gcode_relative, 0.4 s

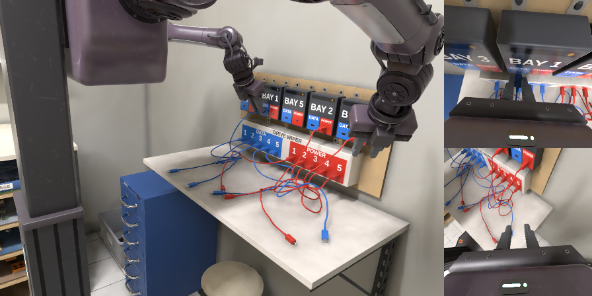R 452 -393 242, 44 43 -79, 71 -71 0, 27. L 615 117 221, 60 3 -80, 0 -100 -3, 15. Base. Camera -198 -737 453, 58 75 -31, 80 -59 5

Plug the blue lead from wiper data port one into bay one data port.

T1 G91 G1 X-0.8 Y0.0 Z0.4
T2 G91 G1 X10.0 Y0.3 Z0.0 A0.1 B-0.3 C-0.1 S0.0
M100 (base) -0.4 0.0 0.0
